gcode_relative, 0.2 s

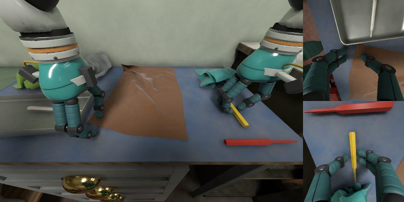R 396 -227 839, 0 0 -100, -1 100 0, 21, tips 0 -19 145, 12 18 146, -12 19 147. L 344 138 840, -8 0 -100, 99 -14 -7, 34, tips 0 26 145, 12 -25 147, -12 -25 146. Base. Head 0 43. Camera 191 0 1049, 73 0 -68, 0 -100 0

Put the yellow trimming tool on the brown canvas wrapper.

T1 G91 G1 X0.0 Y0.0 Z0.0 A0.0 B0.0 C0.0 S13.4
T1 M100 (thumb) 0.0 3.0 0.0
T1 M100 (index) 0.0 -2.8 0.0
T1 M100 (middle) 0.0 -1.9 0.2
T2 G91 G1 X-6.0 Y-2.0 Z0.0 A-0.1 B0.0 C0.5 S35.9
